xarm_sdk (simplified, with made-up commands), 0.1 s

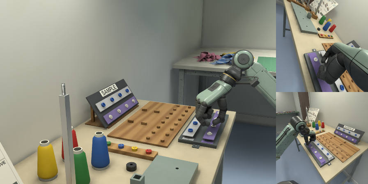R 499 40 849, 0 0 -100, 78 62 0, 2, tips 22 40 129, 25 70 131, 8 52 89, -13 49 79. Camera 345 1061 1272, 38 -88 -28, -92 -39 -1
arm.set_servo_cartesian([499.1, 39.6, 848.6, -179.8, 0.2, 128.5])
arm.set_gripper_position(15)
arm.move_thumb(22.2, 39.8, 129.0)
arm.move_index(24.5, 70.0, 130.9)
arm.move_middle(7.6, 52.0, 89.3)
arm.move_ring(-13.2, 48.7, 79.3)

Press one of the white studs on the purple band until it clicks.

arm.set_servo_cartesian([498.5, 61.3, 848.7, -180.2, -0.2, 121.7])
arm.set_gripper_position(1)
arm.move_thumb(22.2, 41.7, 129.0)
arm.move_index(25.0, 64.5, 131.0)
arm.move_middle(7.5, 52.1, 89.3)
arm.move_ring(-13.2, 48.7, 79.4)
